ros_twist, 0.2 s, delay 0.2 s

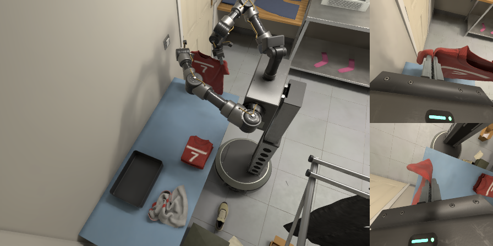R 388 -228 390, -26 0 -97, -51 85 13, 3. L 635 -217 386, 8 -74 -67, -100 -4 -8, 3. Base. Camera 64 959 1573, 26 -45 -85, -91 -41 -6

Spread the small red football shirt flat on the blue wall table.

right_twist: {linear: {x: -0.002, y: 0.086, z: -0.079}, angular: {x: -0.01, y: -0.04, z: -0.03}}
right_gripper: {position: 0.000}
left_twist: {linear: {x: -0.001, y: 0.086, z: -0.078}, angular: {x: 0.03, y: -0.01, z: 0.00}}
left_gripper: {position: 0.000}
cmd_vel: {linear: {x: 0.000, y: 0.000}, angular: {z: 0.00}}
